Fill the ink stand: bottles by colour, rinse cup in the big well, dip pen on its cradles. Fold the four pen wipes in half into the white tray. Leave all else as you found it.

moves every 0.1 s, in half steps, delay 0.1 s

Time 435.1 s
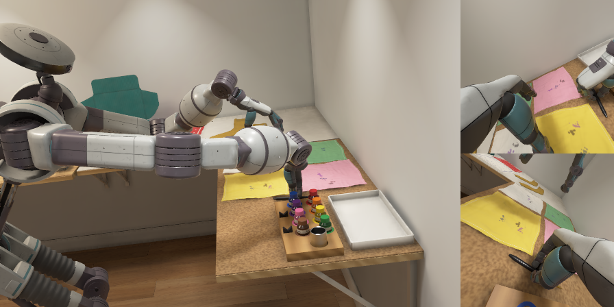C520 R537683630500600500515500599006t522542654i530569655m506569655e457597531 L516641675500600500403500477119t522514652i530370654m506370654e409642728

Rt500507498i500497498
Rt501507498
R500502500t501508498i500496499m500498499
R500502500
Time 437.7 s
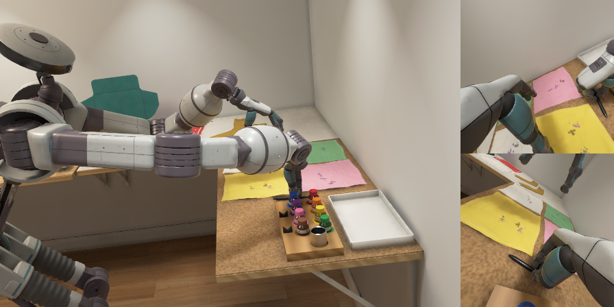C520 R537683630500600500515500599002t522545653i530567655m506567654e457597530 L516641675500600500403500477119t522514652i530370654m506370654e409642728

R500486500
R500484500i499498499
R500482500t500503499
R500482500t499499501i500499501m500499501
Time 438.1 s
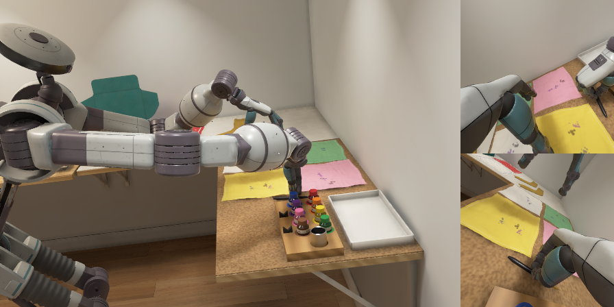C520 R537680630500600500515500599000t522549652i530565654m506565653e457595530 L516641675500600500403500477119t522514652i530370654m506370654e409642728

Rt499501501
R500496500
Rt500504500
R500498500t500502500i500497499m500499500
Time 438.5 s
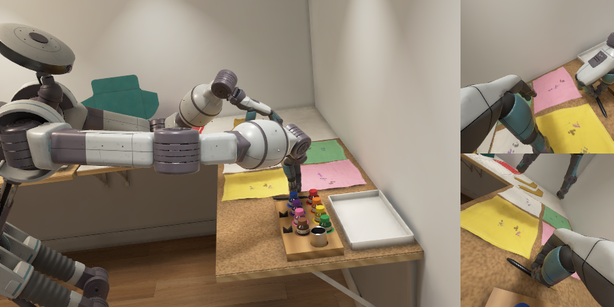C520 R537678630500600500515500599000t521548653i530565655m506565654e457594530 L516641675500600500403500477119t522514652i530370654m506370654e409642728

R500492500t501505498i499495498m500498499
R500482500t500503499i500497499
R500468500
R500458500
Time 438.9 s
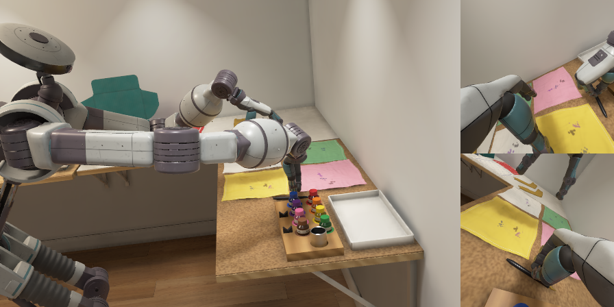C520 R537676630500600500515500599000t521549653i530564655m506563654e457593529 L516641675500600500403500477119t522514652i530370654m506370654e409642728

R500454500
R500458500
R500466500
R500478500
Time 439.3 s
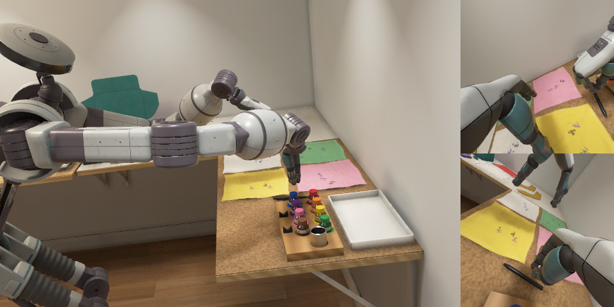C520 R537667630500600500515500599000t521550653i530564655m506563654e457588528 L516641675500600500403500477119t522514652i530370654m506370654e409642728

hold
hold
hold
Rt500502499i499499499
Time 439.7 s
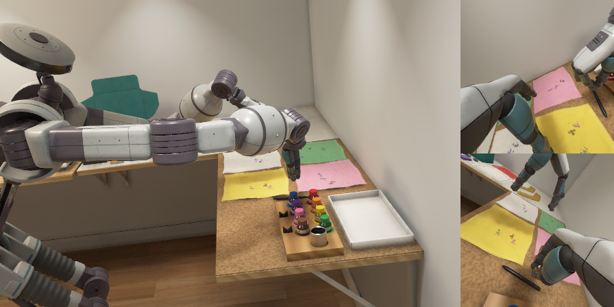C520 R537664630500600500515500599000t521550653i530565655m506563654e456587528 L516641675500600500403500477119t522514652i530370654m506370654e409642728

Rt500493502i500511503m500496496
Rt499471504i497534504m501486477
Rt499455503i496554501m502486455
Rt502455500i495551496m502494451
Rt502468497i493532494m501505464
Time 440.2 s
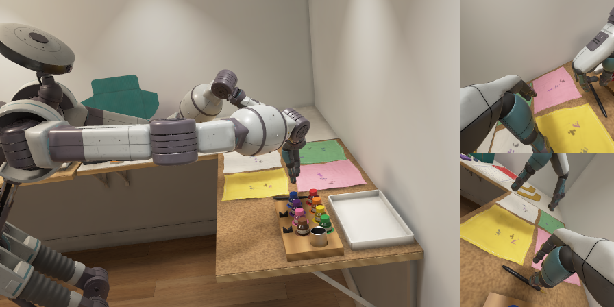C520 R537664630500600500515500599026t520526657i528596659m507549630e456587528 L516641675500600500403500477119t522514652i530370654m506370654e409642728

Rt501476495i495515495
Rm500503494
Rm500501498
Rt500497499i500501500
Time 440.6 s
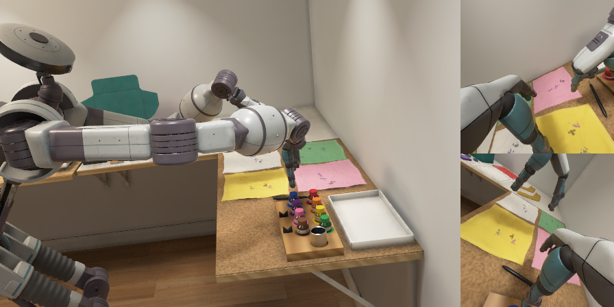C520 R537664630500600500515500599082t522489653i522629653m508554594e456587528 L516641675500600500403500477119t522514652i530370654m506370654e409642728

Rt500505501i500490502
Rt500509501i500486502
Rt500511501i500484501
Rt500511500i500488500
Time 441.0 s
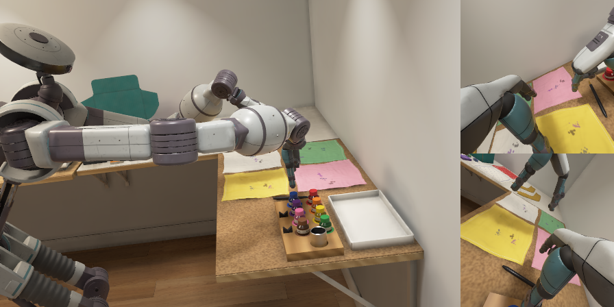C520 R537664630500600500515500599079t522489653i521624654m508554593e456587528 L516641675500600500403500477119t522514652i530370654m506370654e409642728

Rt500511500i500489500
Rt500511500i500489496
Rt500510500i501489491
Rt500510495i502490485
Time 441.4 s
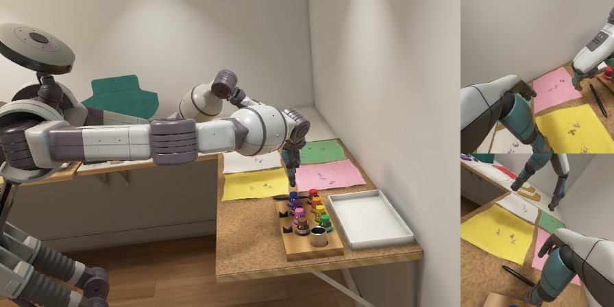C520 R537664630500600500515500599054t522505653i522605654m508554593e456587528 L516641675500600500403500477119t522514652i530370654m506370654e409642728

Rt501511488i503491484
Rt502510484i502491489
Rt502507487i502491495
Rt501507490
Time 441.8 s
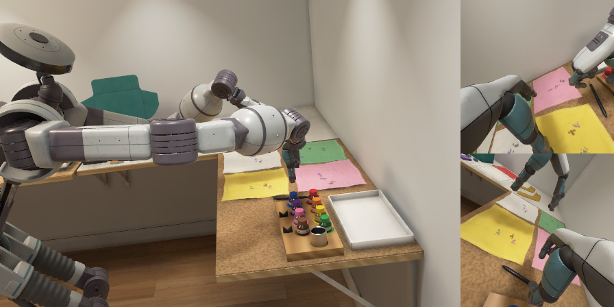C520 R537664630500600500515500599033t523519643i525591636m508554593e456587528 L516641675500600500403500477119t522514652i530370654m506370654e409642728

Rt500508495i500495500
Rt500510497i500496500
Rt500509499i500496500
Rt500505500
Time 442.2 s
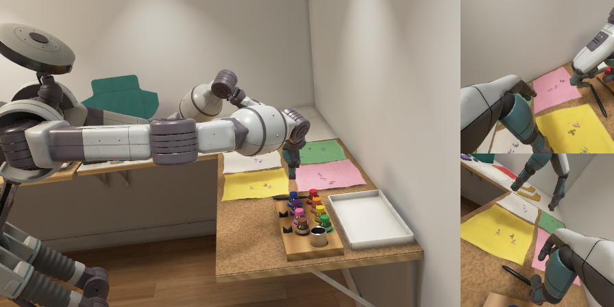C520 R537664630500600500515500599022t524527634i525584635m508554593e456587528 L516641675500600500403500477119t522514652i530370654m506370654e409642728

Rt500501500
Rt500501500
Rt500502500
Rt501500500i500498500m500500499
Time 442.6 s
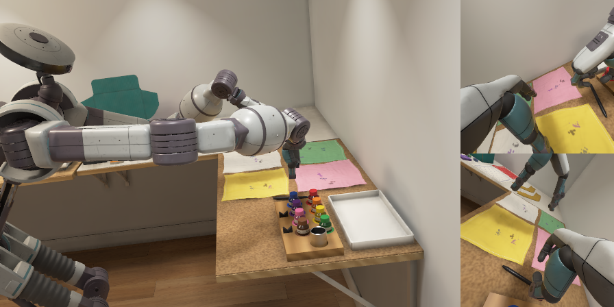C520 R537664630500600500515500599014t524533633i526581635m508554593e456587528 L516641675500600500403500477119t522514652i530370654m506370654e409642728

Rt501500500i500500501m500500499
Rt500500499i500499500
Rt500504499i500498499m500500498
Rt500502500i500501500m500500501
Ri500501500m500500501
hold
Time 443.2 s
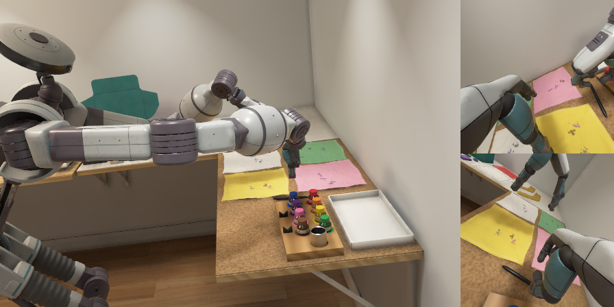C520 R537664630500600500515500599011t524536633i526579635m508554591e456587528 L516641675500600500403500477119t522514652i530370654m506370654e409642728

hold
R497504501t500499500
R495508502t500501499i500498499m500500499
R491514500500502500500t500501500i500499500m500500501
R489518500t500501500m500500499
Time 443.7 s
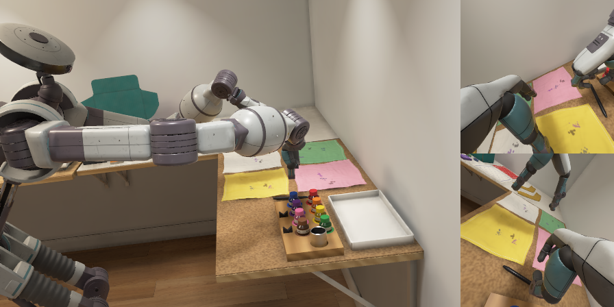C520 R536665630500600500515500599010t524536633i526580634m508554592e456587528 L516641675500600500403500477119t522514652i530370654m506370654e409642728

R485526500500502500500t500503499i500498499m500500497
R482532501500502500500t500503499i500497499m500499496
R479536502500504500500t500500501i500500501m500500501
R480536500t500499501i500500501
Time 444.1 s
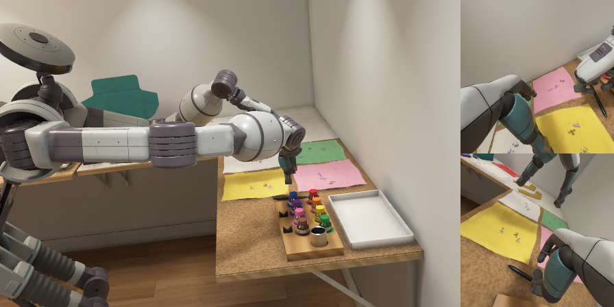C520 R533670630500600500516500599007t524539632i526578634m509554590e456588526 L516641675500600500403500477119t522514652i530370654m506370654e409642728

R482536501502502501500t500498501i500501501
R487536501502502501500
R493532501
R497526501
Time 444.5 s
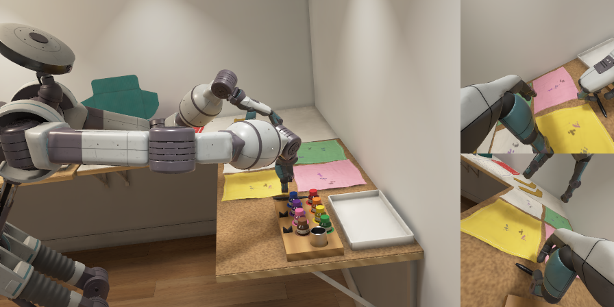C520 R530678630500600500519500598009t524537633i526579635m509554593e455591524 L516641675500600500403500477119t522514652i530370654m506370654e409642728

R500518500
R500514500
hold
hold
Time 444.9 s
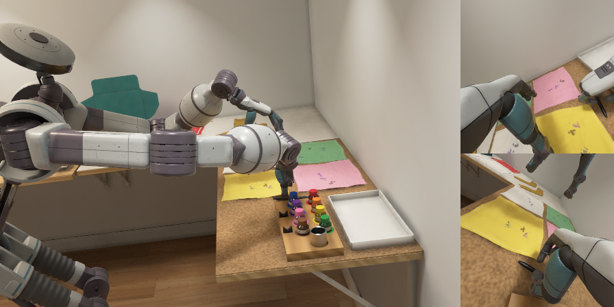C520 R529682630500600500519500598009t524537633i526579635m509554593e455593525 L516641675500600500403500477119t522514652i530370654m506370654e409642728

hold
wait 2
R500502500
R500506500
R500508500
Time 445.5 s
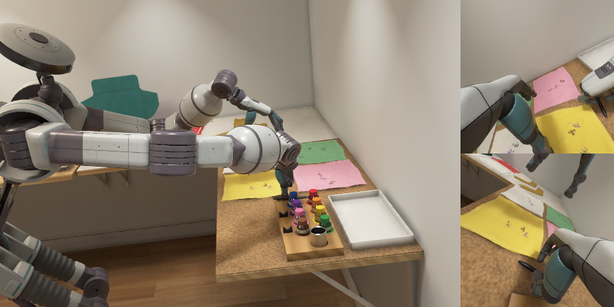C520 R529682630500600500519500598009t524537633i526579635m509554593e455593525 L516641675500600500403500477119t522514652i530370654m506370654e409642728

R500508500
R500508500
R500510500
R500510500
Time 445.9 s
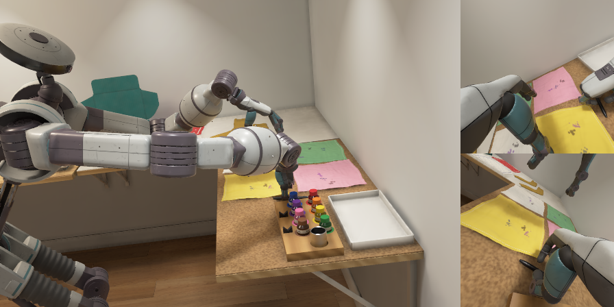C520 R529684630500600500519500598009t524537633i526579635m509554593e455594525 L516641675500600500403500477119t522514652i530370654m506370654e409642728

R500510500
R500508500
R500508500
R501510498
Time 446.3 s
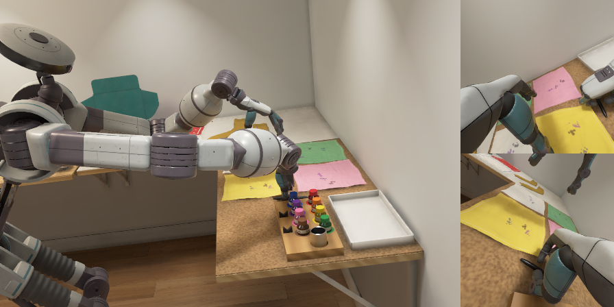C520 R529686631500600500519500598009t524537633i526579635m509554593e455595525 L516641675500600500403500477119t522514652i530370654m506370654e409642728

R501510498
R501510498
R500510500t499499500
R500510500
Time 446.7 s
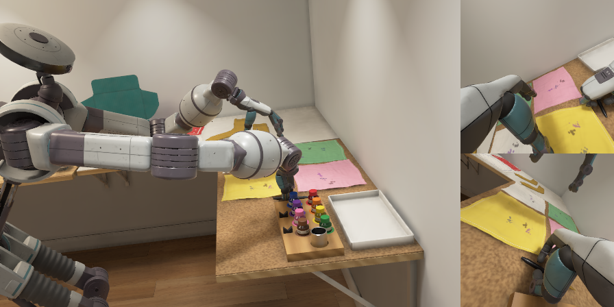C520 R529688630500600500519500598008t525538633i526579635m509554593e455596526 L516641675500600500403500477119t522514652i530370654m506370654e409642728

R500496500
hold
Rt500499501
hold
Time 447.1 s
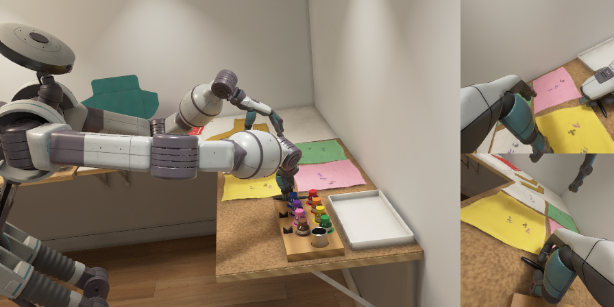C520 R530687630500600500519500598009t524537633i526579635m509554593e455596526 L516641675500600500403500477119t522514652i530370654m506370654e409642728

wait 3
R500502500
hold
R500504500
R500504500t500501499
